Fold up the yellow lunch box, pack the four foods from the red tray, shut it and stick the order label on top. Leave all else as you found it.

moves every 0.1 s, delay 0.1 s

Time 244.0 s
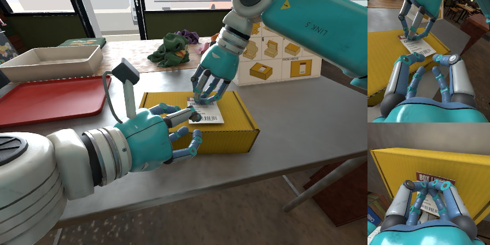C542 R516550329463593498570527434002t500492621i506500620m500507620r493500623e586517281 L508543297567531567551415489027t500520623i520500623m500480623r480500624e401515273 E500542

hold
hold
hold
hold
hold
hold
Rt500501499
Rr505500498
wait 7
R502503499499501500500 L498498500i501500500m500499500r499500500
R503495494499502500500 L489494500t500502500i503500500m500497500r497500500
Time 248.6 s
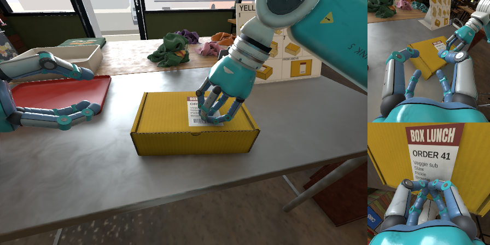C542 R518550312462593499568527432005t500491620i506500619m500509619r496500621e593524272 L465528301567531568551414489052t500533623i533500623m500467624r467500624e364482250 E500542

Rt500497502i502500502m500504503r501500500
hold
Rt500499501i502500501m500503502r501500499
Rt500503499i498500499m500499500r505500497
Rt500507496i493500495m500494496r511500492
Rt500508495i490500494m500492495r513500491
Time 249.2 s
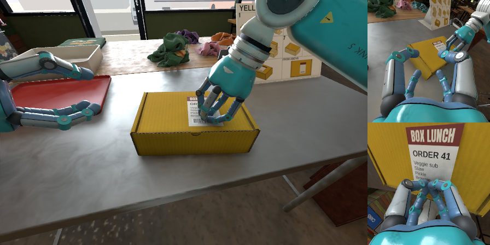C542 R518550312462593499568527432006t500490621i506500620m500509619r496500621e593524272 L465528301567531568551414489052t500533623i533500623m500467624r467500624e364482251 E500542

Rt500506496i492500495m500493496r511500492
Rt500498501i502500501m500503502r501500499
Ri503500502m500504503r501500500
Rt500498501r501500500
Ri501500501m500503502r502500499
Rt500504498i495500498m500497499r508500495
Rt500508495i490500494m500492495r513500491
Rt500508496
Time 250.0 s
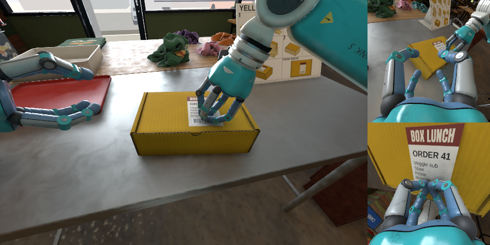C542 R518550312462593499568527432006t500490621i506500620m500509619r496500621e593524272 L465528301567531568551414489052t500533623i533500623m500467624r467500624e364482250 E500542

R500501500t500504498i495500497m500496498r508500495
R500502500t500497502i503500502m500504503r500500501
R500503499r500500501
Rt500498501r500500499
Rt500502499i500500501m500501501r503500498
Rt500506497i494500497m500496498r509500494
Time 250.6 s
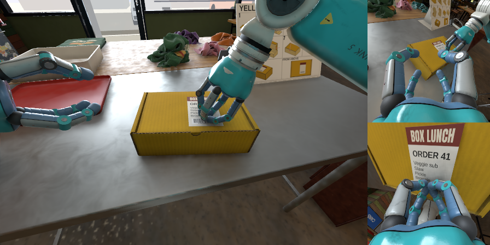C542 R518550312462593499568527432007t500488622i506500619m500509619r495500621e593524272 L465528301567531568551414489052t500533623i533500623m500467624r467500624e364482251 E500542

Rt500508496i492500495m500493496r513500492
Rt500507496i492500495r512500492
Rt500499500i501500501m500502502r503500499
Rt500497501i503500502m500504503r500500501
R501498500i504500502r497500500
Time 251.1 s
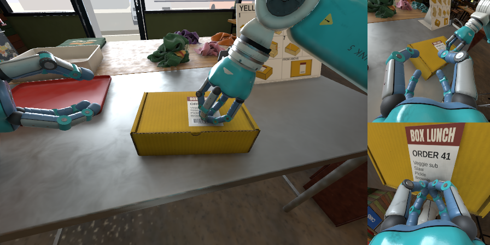C542 R518550312462593499568527432006t500489621i505500619m500509618r495500621e593524272 L465528301567531568551414489052t500533623i533500623m500467624r467500624e364482251 E500542

R501486500r497500500
R502475501t500503499i499500499m500500501r499500497
R505472501t500506497i492500496m500492496r506500495
R510477501501500499500t500506497i491500495m500491495r507500495
